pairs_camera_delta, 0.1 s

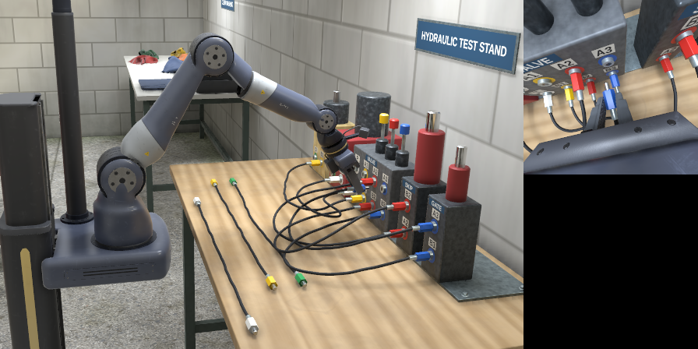R 262 33 1725, 47 80 38, 24 29 -93, 20. Base. Camera 694, 2 -95 -30

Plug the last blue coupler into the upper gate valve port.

position x=+4 y=+1 z=-3 rotation rx=+0.5 ry=-0.5 rz=-0.1 grip=-20 | base forward=+0 left=+0 turn_left=+0.0
